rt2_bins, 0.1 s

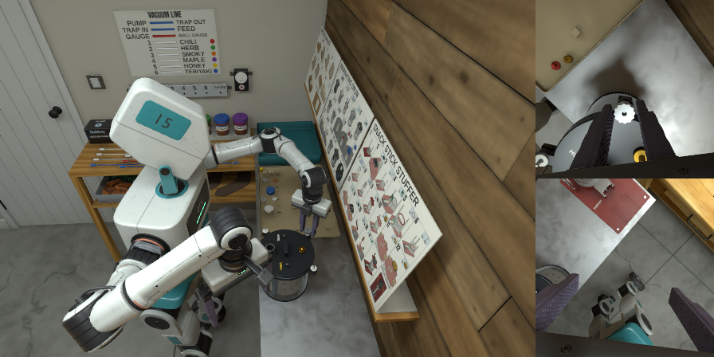R 359 -338 1294, 0 0 -100, -72 -70 0, 128. L 506 98 1055, 0 0 -100, 93 -37 0, 33. Base. Camera 481 -702 1997, -11 75 -66, 99 15 -1

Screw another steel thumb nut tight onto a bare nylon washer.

0 128 128 128 128 128 128 0 128 128 128 128 127 172 189 128 128 128
